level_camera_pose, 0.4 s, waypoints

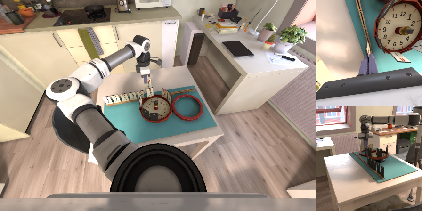R -77 493 542, 0 100 0, 20 0 -98, 3. Base. Head 0 54. Camera 1420, 0 81 59, 100 0 0
R481623386500600500520500402003 B500500500 E500500

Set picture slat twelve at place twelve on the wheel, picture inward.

R490605379500600500478500403000
